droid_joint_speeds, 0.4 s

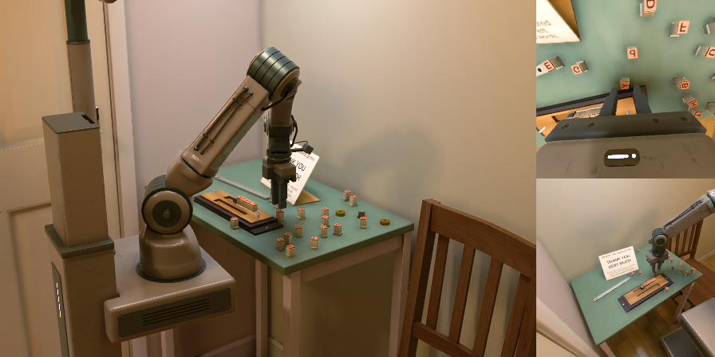R joints 23 38 62 119 -44 51 -116, 449 179 58, 0 -1 -100, 1 -100 1, 28. Torso joints 449. Base. Camera -496 -1549 843, 44 83 -34, 88 -47 0

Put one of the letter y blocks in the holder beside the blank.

[-0.09, 0.08, -0.12, 0.03, -0.11, -0.10, 0.09, 0.74, 0.000, 0.000, 0.000, 0.000]
